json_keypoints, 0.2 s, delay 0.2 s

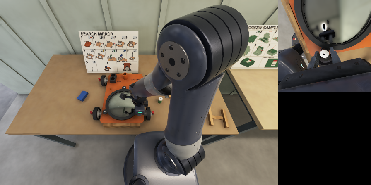R 292 153 82, 0 0 -100, 100 7 0, 37. Base. Head 0 57. Camera 10 153 716, 54 0 -84, 0 -100 0
{"arm": {"points": [291.7, 153.5, 201.7, 263.3, 151.0, 81.7, 319.7, 155.0, 81.6]}, "base": [0.0, 0.0, 0.000], "head": [-0.001, 0.996]}

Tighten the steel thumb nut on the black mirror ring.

{"arm": {"points": [291.0, 152.3, 202.1, 274.6, 129.2, 82.1, 306.7, 175.9, 82.1]}, "base": [0.0, -0.2, 0.000]}
